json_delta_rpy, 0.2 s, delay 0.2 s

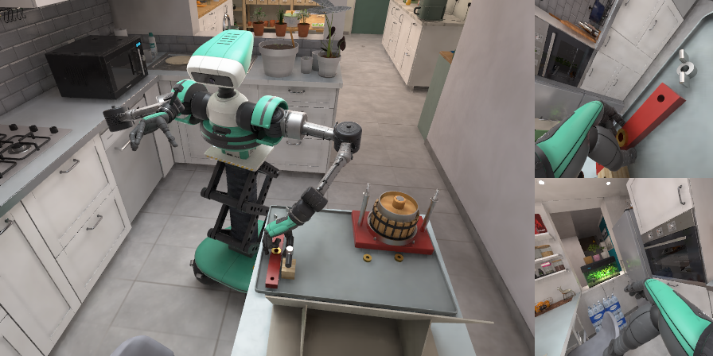R 468 16 315, 59 68 -44, 81 -49 32, 96, tips 15 -12 123, 21 106 124, 4 106 125, -13 107 122, -28 104 102. L 458 435 22, 32 11 -94, -34 94 0, 27, tips 15 -18 124, 15 -76 126, 7 -44 74, -10 -40 66, -21 -39 59. Base. Camera 1086 733 826, -71 -37 -59, -46 89 0

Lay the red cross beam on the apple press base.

{"left": {"grip": 0.17, "thumb": {"thumb_x": 0.1, "thumb_y": -1.6, "thumb_z": 0.1}, "index": {"index_x": 0.0, "index_y": 3.3, "index_z": 0.1}}}
